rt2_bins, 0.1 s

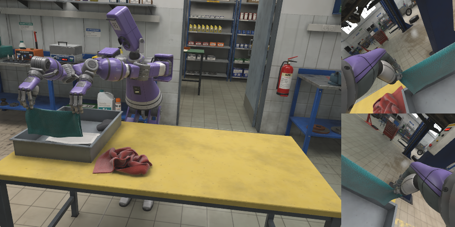R 753 -278 1047, 17 1 -98, 98 8 17, 0, tips 14 40 125, 23 51 126, 4 51 126, -13 47 122. L 735 -58 1045, 17 1 -99, -98 -9 -17, 0, tips 17 -44 122, 22 -58 126, 4 -54 124, -12 -51 122. Base. Camera 1764 562 1453, -93 -17 -33, -20 98 5

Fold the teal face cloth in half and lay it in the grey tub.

0 129 128 123 128 128 128 255 128 128 128 128 128 128 128 128 128 128 128 128 128 128 123 128 128 128 255 128 128 128 128 128 128 128 128 128 128 128 128 128 128 128
